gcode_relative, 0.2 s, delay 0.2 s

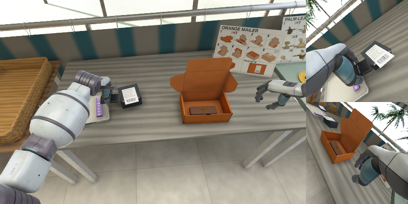R 638 -254 933, 12 7 -99, 83 53 14, 31, tips 22 32 153, 30 84 154, 6 83 154. L 776 500 908, 1 1 -100, -100 -2 -1, 50, tips 22 -21 153, 30 -91 155, 6 -92 154. Base. Camera 167 278 1590, 63 -1 -78, -7 -100 -4

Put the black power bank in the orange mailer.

T1 G91 G1 X0.0 Y0.0 Z0.0 A0.0 B0.0 C0.0 S31.3
T2 G91 G1 X-13.0 Y-43.7 Z0.8 A-0.1 B0.0 C-0.3 S35.3
